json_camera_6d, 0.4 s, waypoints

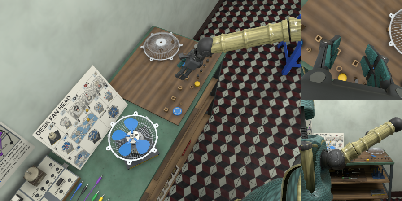R 160 -154 1336, -40 38 84, 22 -85 48, 58. Base. Camera 1201, -11 -51 -85
{"arm": {"position": [0.160, -0.154, 1.336], "rotation": [-0.893, -0.373, -0.254, 0.216, -0.847, 0.485], "gripper": 0.058}, "base": [0.000, 0.000, 0.000]}

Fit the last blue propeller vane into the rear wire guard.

{"arm": {"position": [0.230, -0.233, 1.403], "rotation": [-0.789, -0.603, -0.118, 0.523, -0.760, 0.386], "gripper": 0.058}, "base": [0.000, 0.000, 0.000]}
